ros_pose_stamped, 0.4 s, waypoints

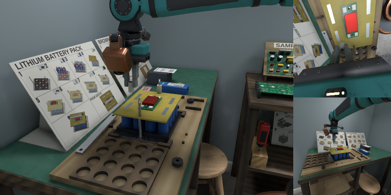R 637 126 988, 1 -1 -100, -99 -11 0, 16. Camera 289 711 1217, 42 -83 -38, -90 -45 -1
pose: {position: {x: 0.6374, y: 0.1257, z: 0.9878}, orientation: {x: 0.746, y: -0.666, z: 0.004, w: 0.000}}
gripper: {position: 0.0162}

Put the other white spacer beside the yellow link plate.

pose: {position: {x: 0.5874, y: 0.1652, z: 1.0059}, orientation: {x: 0.746, y: -0.666, z: 0.001, w: 0.000}}
gripper: {position: 0.0120}
